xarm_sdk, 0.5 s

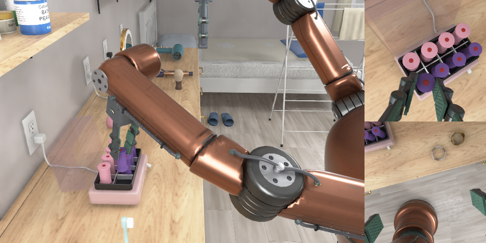R 623 -285 1168, 0 0 -100, 0 -100 0, 138. L 832 -17 952, 25 -25 -93, -72 -70 -1, 29. Camera 651 722 1410, 3 -89 -45, -100 -3 0
right.set_servo_cartesian([623.5, -284.7, 1168.3, -179.9, 0.0, 0.0])
right.set_gripper_position(850)
left.set_servo_cartesian([832.4, -17.2, 951.9, -179.6, -21.0, -45.9])
left.set_gripper_position(178)

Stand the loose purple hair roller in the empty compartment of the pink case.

right.set_servo_cartesian([623.8, -284.4, 1168.1, -180.0, 0.0, 0.0])
left.set_servo_cartesian([832.5, -17.4, 903.9, -179.8, -21.1, -45.9])
left.set_gripper_position(126)
